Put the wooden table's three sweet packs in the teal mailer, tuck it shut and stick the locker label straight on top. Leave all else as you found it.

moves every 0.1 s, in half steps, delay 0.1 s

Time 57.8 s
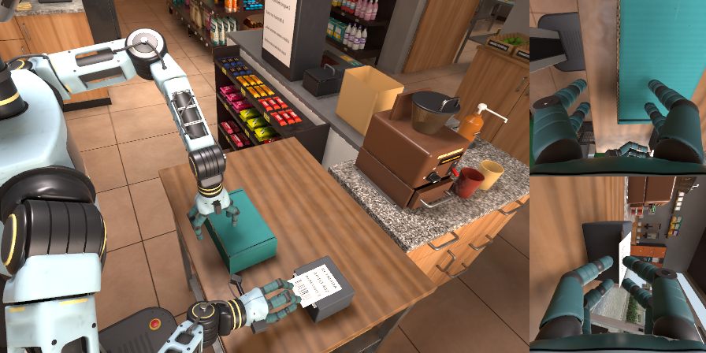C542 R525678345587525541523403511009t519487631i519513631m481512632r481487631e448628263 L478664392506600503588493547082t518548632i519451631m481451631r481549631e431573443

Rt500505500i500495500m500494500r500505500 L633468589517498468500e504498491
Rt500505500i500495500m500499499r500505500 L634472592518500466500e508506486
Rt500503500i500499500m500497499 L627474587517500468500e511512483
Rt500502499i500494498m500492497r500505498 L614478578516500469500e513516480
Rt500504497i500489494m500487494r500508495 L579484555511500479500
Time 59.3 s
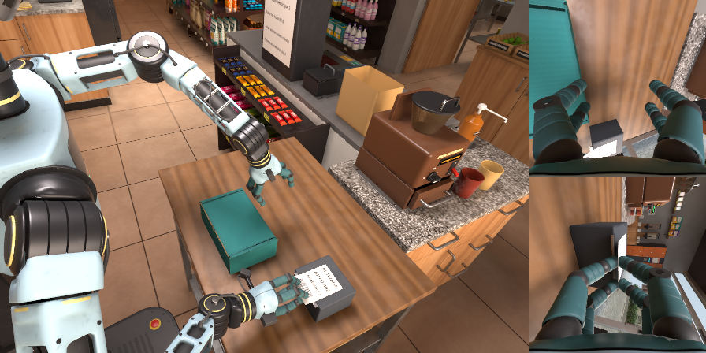C542 R528672347587526542523403511000t519495630i519507630m481507631r481495630e450625261 L513656415533593518582462544083t518549631i519451631m481451631r481549631e433574439

R474418538496498505500e536472492
R454436560496498509500e526500509
R434456580494498511500e510538530
R418472594493498512500e495566549
R409482599493498512500e486582565
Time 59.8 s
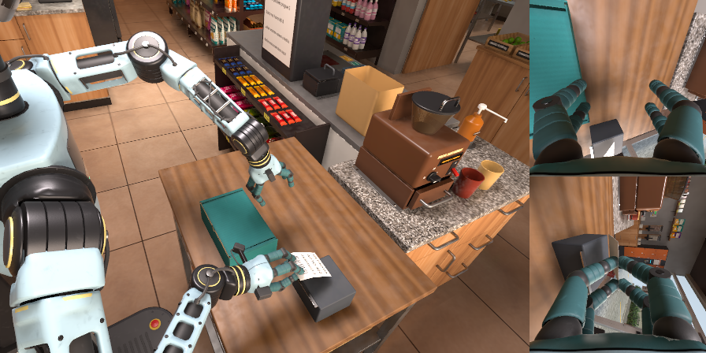C542 R521659357586531541528405514000t519495630i519507630m481507631r481495630e454626263 L513656415533593518582462544083t518549631i519451631m481451631r481549631e433575439

R408484601495496514500
R408486601495496514500
R409488602493496515500
R409488602493496515500
R409486602493496515500e471566617
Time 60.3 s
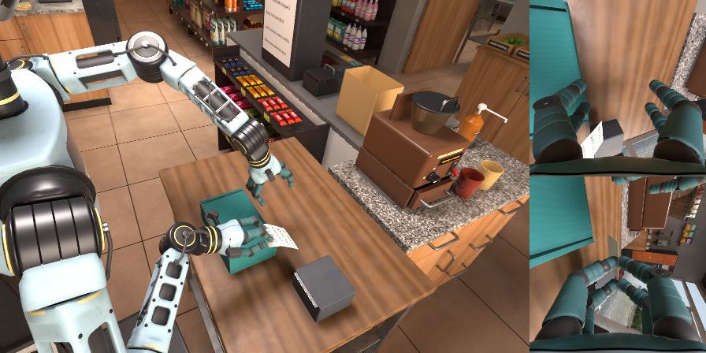C542 R502656377582541541537409519000t519495630i519507630m481507631r481495630e448644282 L513656415533593518582462544083t518549631i519451631m481451631r481549631e433574439

R408486601493496512500e470554621
R413494594493496512500e471542611
R422512579494496511500
R436532554
R455552526499498504500
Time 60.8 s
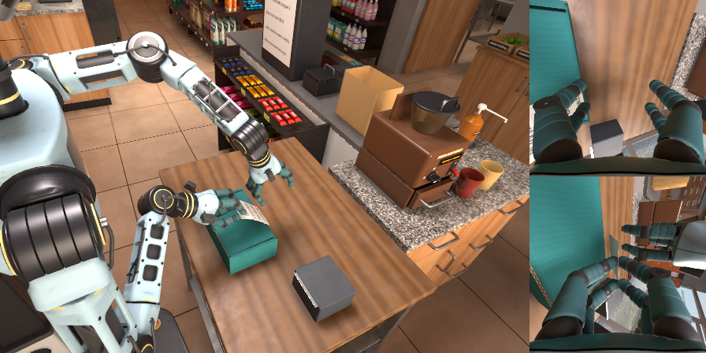C542 R485656396577550540544413524000t519495630i519507630m481507631r481495630e442652302 L513656415533593518582462544083t518549631i519451631m481451631r481549631e433574439

R466562504
R472562491
R477550487
R483532492i500491496
hold
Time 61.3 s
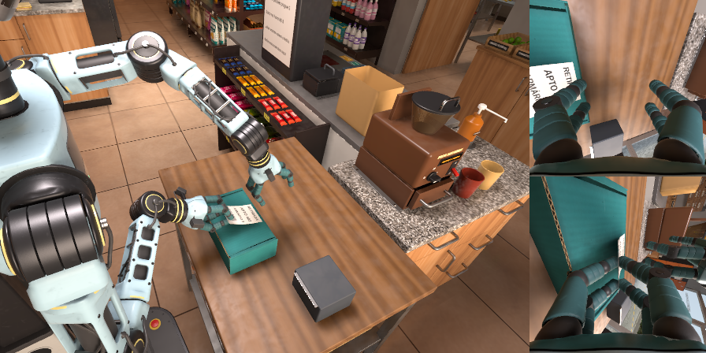C542 R479667397576551540545414524000t519495630i519507630m481507631r481495630e438652299 L513656415533593518582462544083t518549631i519451631m481451631r481549631e433574439

R496504499
hold
hold
L486518492498500503500
L474538488494500508500
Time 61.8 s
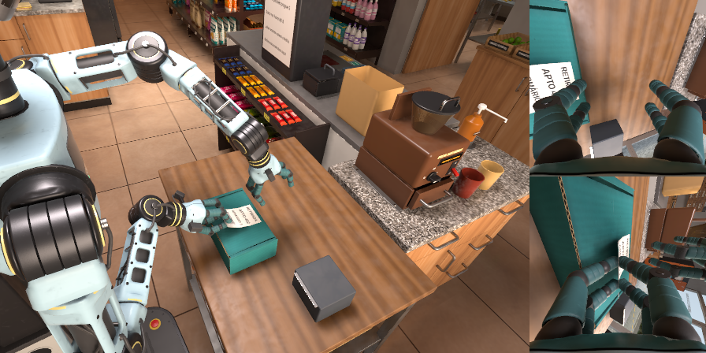C542 R478669397576551540545414524000t519495630i519507630m481507631r481495630e438652299 L513657415533593518582463544083t518549631i519451631m481451631r481549631e433575439

L464556485493500512500
L464564485493500512500
L471560488496500509500
L480554493
L488536496
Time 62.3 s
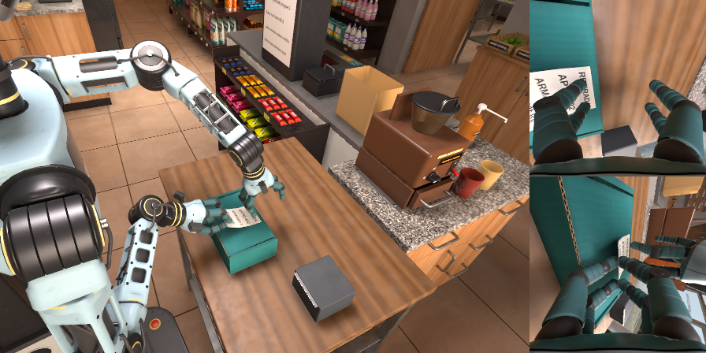C542 R478669397576551540545414524000t519495630i519507630m481507631r481495630e438652299 L507669412526595514584470545083t518549631i519451631m481451631r481549631e434581439

Rt500504498i500493497m500490495r500507496 L494518498
Rt500501500i500498499m500496499r500502499 Li500499500
Rt500499500i500501500m500501500r500499500
Rt500497500i500503500m500503500r500497500 Li500497500m500496500
Rt500495500i500505500m500505500r500495500 Li500496500
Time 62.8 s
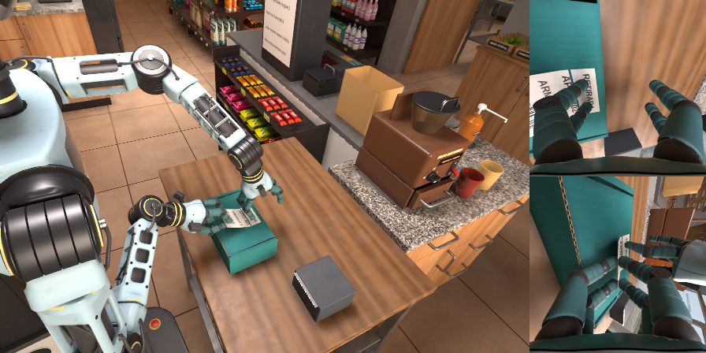C542 R478669397576551540545414524000t519493630i519508631m481508631r481493630e438652299 L506670412525596513585472545080t518549631i519454631m481454631r481549631e434582439

Rt500487500i500510500m500511500r500487500 Lm500495500
Rt500486500r500486500 Li500495500m500494500
Rt500488500r500487500
Rt500493500i500503500r500492500 Li500494500m500493500
Ri500499500m500498499r500497500
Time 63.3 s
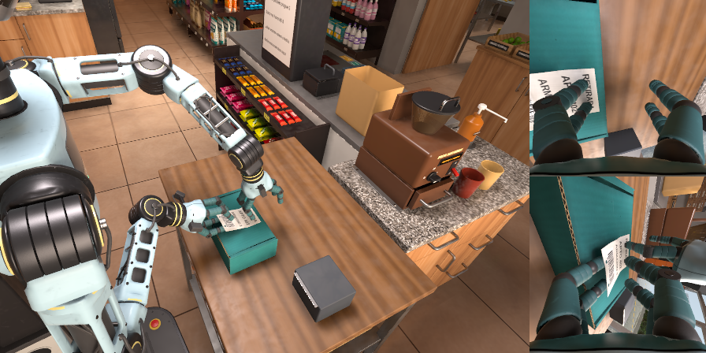C542 R479669397576551540545414524025t519477630i519518631m481519631r481477631e438652299 L506670412524596513585472545080t518549631i519453631m481453631r481549631e434583439

Rt500504500i500494499m500492498r500508499 Lm500493500
Rt500509499i500489497m500487496r500514497 Li500494500m500492500
Rt500510498i500488496m500487496r500515496 Li500493500
R496498499m500492497
R494496498i500496499m500497499r500505499 Li500493500m500492499
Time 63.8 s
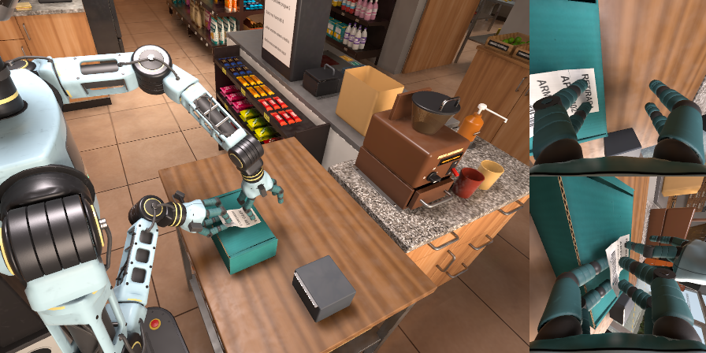C542 R479669397576551540545414524005t519485629i519506627m481505627r481489629e438652299 L507669412525596513585472545081t518549631i519452631m481453631r481549631e434582440

Rt500500501i500501501m500501501r500500501 Li500493500m500492499
R491496496t500499501i500503502m500503502r500498501 Li500493500m500491499
R491496496i500504502m500503502r500497501
R491498496i500503502m500503502r500498501
R491498496i500503502 Li500493500
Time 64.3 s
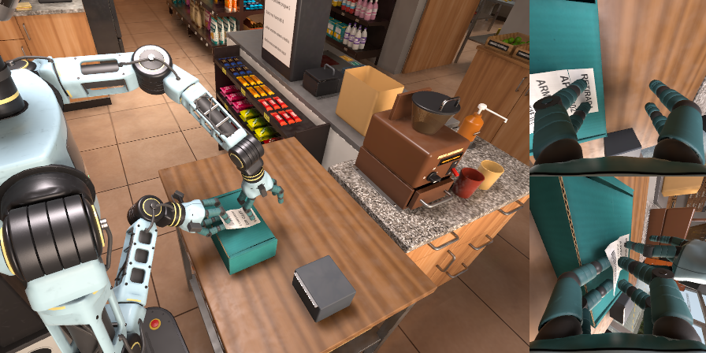C542 R478668397576551540545414524008t519484630i519509629m481508629r481486630e438652299 L506669412524596513585473545082t518549631i519451631m481451631r481549631e434582439

R489498494m500502501
R489498494t500500501
R489498494
R489498494i500501500
R489498494t500497500i500509500m500510501r500496499
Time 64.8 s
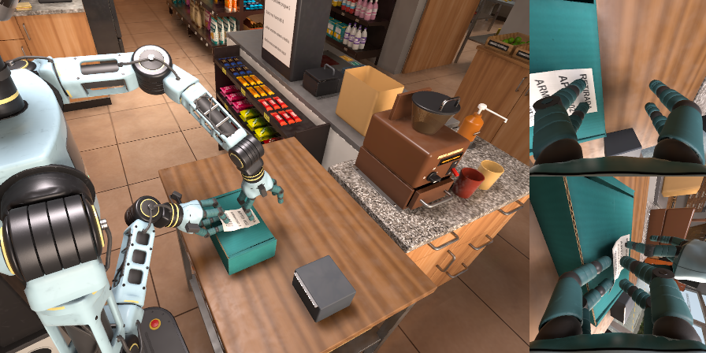C542 R477668396576551541545414524010t518484631i519511631m481510630r481484632e437652298 L506669412524596513585473546084t518549631i519450631m481449631r481549631e434582439

R488498493r500495499 Lm500495499
R486498492 Lm500496499
Rr500499500 Li500496499
Rm500501500 Li500495499m500498500
Lm500499500
